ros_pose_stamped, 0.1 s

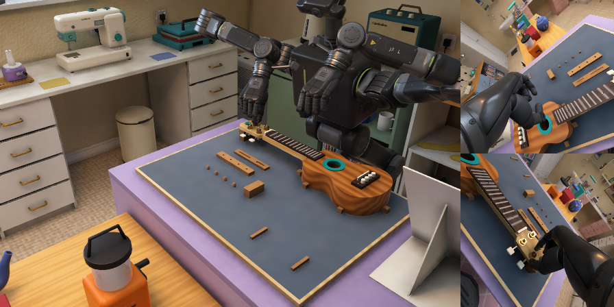R 394 -16 90, 0 0 -100, 91 40 0, 11, tips 16 28 125, 15 65 126, 6 43 74, -10 41 66, -22 39 59. L 434 235 203, 0 0 -100, -100 0 0, 10, tips 17 -29 106, 17 -65 108, 6 -43 74, -10 -40 66, -21 -39 59. Base. Camera 1245 870 686, -55 -66 -51, -77 64 -1
right_pose: {position: {x: 0.3944, y: -0.0160, z: 0.0899}, orientation: {x: 0.546, y: 0.838, z: -0.001, w: 0.002}}
right_gripper: {position: 0.0105}
right_thumb: {thumb_x: 0.0155, thumb_y: 0.0285, thumb_z: 0.1249}
right_index: {index_x: 0.0150, index_y: 0.0648, index_z: 0.1256}
right_middle: {middle_x: 0.0062, middle_y: 0.0433, middle_z: 0.0738}
right_ring: {ring_x: -0.0101, ring_y: 0.0407, ring_z: 0.0662}
right_little: {little_x: -0.0215, little_y: 0.0393, little_z: 0.0591}
left_pose: {position: {x: 0.4337, y: 0.2350, z: 0.2031}, orientation: {x: 0.708, y: -0.706, z: 0.003, w: 0.001}}
left_gripper: {position: 0.0101}
left_thumb: {thumb_x: 0.0173, thumb_y: -0.0289, thumb_z: 0.1063}
left_index: {index_x: 0.0175, index_y: -0.0646, index_z: 0.1080}
left_middle: {middle_x: 0.0063, middle_y: -0.0434, middle_z: 0.0742}
left_ring: {ring_x: -0.0099, ring_y: -0.0402, ring_z: 0.0660}
left_little: {little_x: -0.0211, little_y: -0.0388, little_z: 0.0595}
base: {forward: 0.0000, left: 0.0000, turn_left: 0.000}

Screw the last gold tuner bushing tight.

right_pose: {position: {x: 0.3946, y: -0.0161, z: 0.0868}, orientation: {x: 0.509, y: 0.861, z: -0.001, w: 0.003}}
right_gripper: {position: 0.0008}
right_thumb: {thumb_x: 0.0155, thumb_y: 0.0355, thumb_z: 0.1248}
right_index: {index_x: 0.0160, index_y: 0.0588, index_z: 0.1256}
right_middle: {middle_x: 0.0061, middle_y: 0.0434, middle_z: 0.0740}
right_ring: {ring_x: -0.0101, ring_y: 0.0407, ring_z: 0.0664}
right_little: {little_x: -0.0213, little_y: 0.0393, little_z: 0.0584}
left_pose: {position: {x: 0.4338, y: 0.2352, z: 0.2030}, orientation: {x: 0.708, y: -0.706, z: 0.003, w: 0.001}}
left_thumb: {thumb_x: 0.0173, thumb_y: -0.0290, thumb_z: 0.1063}
left_index: {index_x: 0.0172, index_y: -0.0651, index_z: 0.1078}
left_middle: {middle_x: 0.0063, middle_y: -0.0436, middle_z: 0.0745}
left_ring: {ring_x: -0.0099, ring_y: -0.0402, ring_z: 0.0662}
left_little: {little_x: -0.0216, little_y: -0.0388, little_z: 0.0595}
base: {forward: 0.0002, left: 0.0000, turn_left: 0.000}
